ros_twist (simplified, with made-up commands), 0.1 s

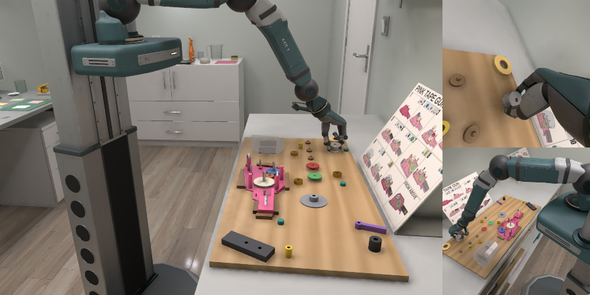R 606 381 35, 12 -11 -99, 69 72 0, 15, tips 15 26 125, 15 67 126, 6 44 74. Base. Camera 771 -843 493, -41 84 -36, 90 43 -3

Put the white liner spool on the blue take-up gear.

twist: {linear: {x: 0.000, y: 0.000, z: 0.000}, angular: {x: 0.00, y: 0.00, z: 0.00}}
gripper: {position: 0.010}
thumb: {thumb_x: 0.006, thumb_y: 0.031, thumb_z: -0.013}
index: {index_x: 0.005, index_y: -0.034, index_z: -0.012}
middle: {middle_x: 0.000, middle_y: 0.000, middle_z: -0.015}
cmd_vel: {linear: {x: 0.000, y: 0.000}, angular: {z: 0.00}}
